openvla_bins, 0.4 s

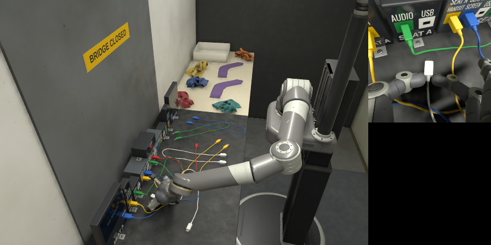R -126 349 1304, -44 40 81, 58 -57 59, 9, tips 0 -19 159, 30 100 174, 0 13 160, -30 116 165. Camera 1047, -3 -82 -58

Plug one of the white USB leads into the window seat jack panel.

129 126 127 128 128 128 0 128 128 128 128 125 130 128 128 128 128 128 128
